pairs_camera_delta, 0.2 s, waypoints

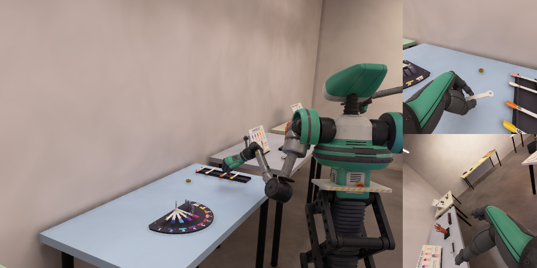R 851 -165 1980, -41 15 90, 91 8 40, 96, tips 15 -12 123, 21 106 124, 4 106 125, -13 107 122, -28 104 102. L 137 199 1920, -24 69 68, 95 2 32, 0, tips 15 -35 124, 16 -57 126, 7 -44 70, -10 -41 62, -22 -39 56. Base. Camera 677, 4 -98 -20

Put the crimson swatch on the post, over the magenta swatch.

R: position x=+0 y=+0 z=+0 rotation rx=+0.2 ry=+0.0 rz=+0.0 | L: position x=-37 y=+10 z=-60 rotation rx=+0.1 ry=-14.3 rz=-2.7 grip=-1 thumb thumb_x=+0 thumb_y=-5 thumb_z=-1 index index_x=+0 index_y=+5 index_z=-2 middle middle_x=+0 middle_y=+0 middle_z=+0 ring ring_x=+0 ring_y=+0 ring_z=+0 little little_x=+0 little_y=+0 little_z=+0 | base forward=+0 left=+0 turn_left=+0.0
